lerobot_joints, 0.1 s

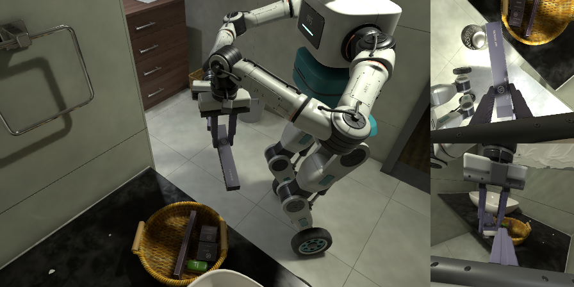R joints 74 9 -91 79 -53 14 -57, 496 248 204, 13 96 -27, 99 -12 3, 0. L joints 72 55 -59 99 85 -105 -44, 467 301 183, 0 -6 -100, 100 8 0, 35. Torso joints 334. Camera 556 939 746, -8 -75 -66, -99 11 0
{"right_j1.pos": 73.5, "right_j2.pos": 9.4, "right_j3.pos": -91.3, "right_j4.pos": 78.9, "right_j5.pos": -52.8, "right_j6.pos": 14.4, "right_j7.pos": -56.5, "right_grip.pos": 0, "left_j1.pos": 72.0, "left_j2.pos": 55.3, "left_j3.pos": -58.8, "left_j4.pos": 99.5, "left_j5.pos": 84.8, "left_j6.pos": -105.2, "left_j7.pos": -44.2, "left_grip.pos": 27, "t1.pos": 333.9}

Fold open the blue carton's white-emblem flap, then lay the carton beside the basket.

{"right_j1.pos": 78.9, "right_j2.pos": 8.3, "right_j3.pos": -96.6, "right_j4.pos": 80.4, "right_j5.pos": -53.0, "right_j6.pos": 10.5, "right_j7.pos": -50.6, "right_grip.pos": 0, "left_j1.pos": 72.0, "left_j2.pos": 55.1, "left_j3.pos": -58.8, "left_j4.pos": 99.4, "left_j5.pos": 84.7, "left_j6.pos": -105.1, "left_j7.pos": -43.9, "left_grip.pos": 25, "t1.pos": 333.8}
